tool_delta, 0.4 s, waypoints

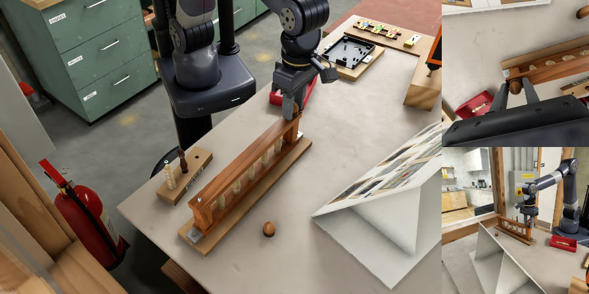R 127 522 608, 0 100 0, -66 0 -75, 33. Camera 1561, -5 72 69, 100 7 0

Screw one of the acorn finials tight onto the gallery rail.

R500500499500500434500
